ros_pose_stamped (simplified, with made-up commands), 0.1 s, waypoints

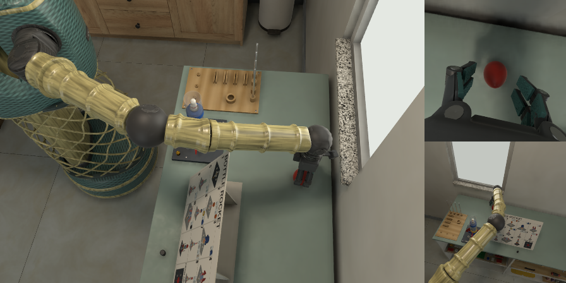R 898 -647 61, 0 1 -100, -41 -91 -1, 82. Base. Camera 576 -1101 1236, 2 47 -88, 99 -16 -6
pose: {position: {x: 0.8982, y: -0.6470, z: 0.0613}, orientation: {x: -0.978, y: 0.209, z: 0.000, w: 0.005}}
gripper: {position: 0.0821}
base: {forward: 0.0000, left: 0.0000, turn_left: 0.000}

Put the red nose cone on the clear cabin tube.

pose: {position: {x: 0.8976, y: -0.6473, z: 0.0374}, orientation: {x: -0.977, y: 0.214, z: -0.002, w: -0.003}}
base: {forward: 0.0003, left: 0.0001, turn_left: 0.000}
